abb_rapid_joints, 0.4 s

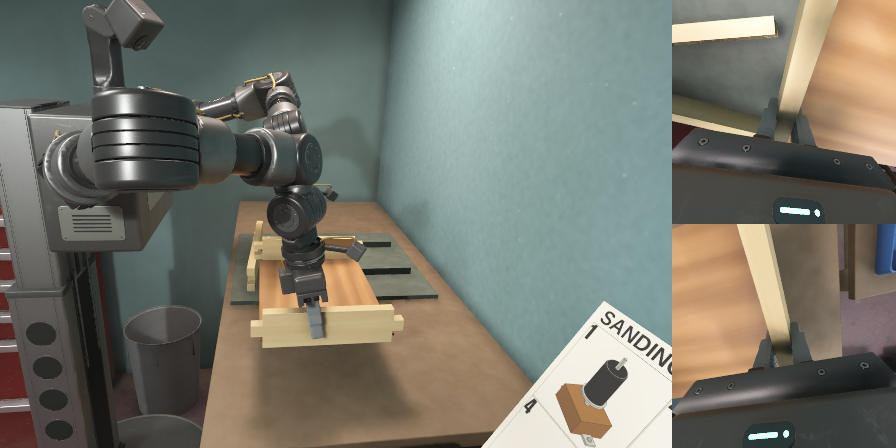R joints 124 60 -126 122 -72 2 -32, 461 -412 130, 17 -1 -98, 0 -100 1, 18. L joints 111 -12 -106 89 -72 20 12, 453 -74 131, 1 2 -100, 0 -100 -2, 19. Torso joints 720. Base. Camera 369 -1061 538, 17 93 -32, 99 -16 5
T_ROB_R: MoveAbsJ [124.3,60.3,-126.1,122.0,-71.9,2.0,-31.8], vmax, fine, tool0;
T_ROB_R: g_MoveTo 18.5;
T_ROB_L: MoveAbsJ [110.6,-12.3,-105.8,88.8,-71.5,20.2,11.6], vmax, fine, tool0;
T_ROB_L: g_MoveTo 18.5;
Set_torso [720.0];
Set_base [0.0,0.0,0.0];

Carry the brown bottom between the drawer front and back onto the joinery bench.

T_ROB_R: MoveAbsJ [121.0,70.6,-128.3,121.5,-70.8,-3.4,-41.7], vmax, fine, tool0;
T_ROB_R: g_MoveTo 0.0;
T_ROB_L: MoveAbsJ [105.4,-20.7,-107.0,83.5,-69.2,16.0,15.0], vmax, fine, tool0;
T_ROB_L: g_MoveTo 0.0;
Set_base [0.1,0.0,0.0];
